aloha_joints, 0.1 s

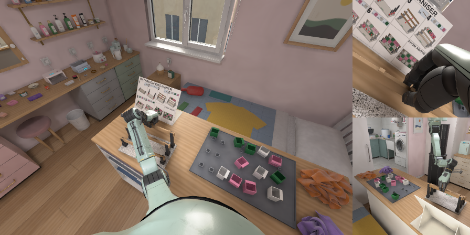R joints -45 31 81 -32 -85 48, 621 405 178, 7 -2 -100, 99 -13 7, 3, tips 19 44 148, 31 66 150, 7 67 149, -14 51 67. Torso joints 773. Base. Camera 104 28 904, 64 24 -73, 35 -94 0
[-0.792, 0.536, 1.414, -0.559, -1.490, 0.833, 0.03, 0.019, 0.044, 0.148, 0.031, 0.066, 0.150, 0.007, 0.067, 0.149, -0.014, 0.051, 0.067, 0.773, 0.000, 0.000, 0.000]

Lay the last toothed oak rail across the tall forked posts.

[-0.792, 0.536, 1.410, -0.560, -1.488, 0.836, 0.04, 0.020, 0.044, 0.148, 0.031, 0.066, 0.150, 0.007, 0.068, 0.150, -0.014, 0.051, 0.067, 0.773, 0.000, 0.000, 0.000]
